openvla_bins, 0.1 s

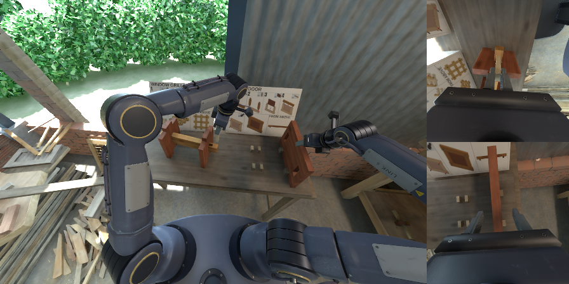R 411 13 624, 5 16 99, 99 9 -7, 65. L 21 -52 635, -20 56 81, -26 76 -59, 11. Base. Camera 719, 0 -63 -78

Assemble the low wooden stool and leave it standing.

128 128 128 128 128 128 151 124 131 133 129 125 133 0 128 128 128
